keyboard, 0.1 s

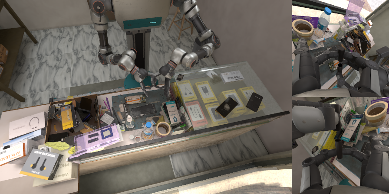R 65 799 533, 78 52 -35, -60 46 -65, 7, tips 0 -16 128, 23 79 145, 0 9 129, -23 79 145. L 69 746 485, -58 51 -63, -80 -49 34, 7, tips 0 15 128, 23 -89 140, 0 -10 130, -23 -89 140. Base. Camera 1004, 1 87 49, 100 -1 0

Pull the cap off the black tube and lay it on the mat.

R> x7 L> r1 s2 x7
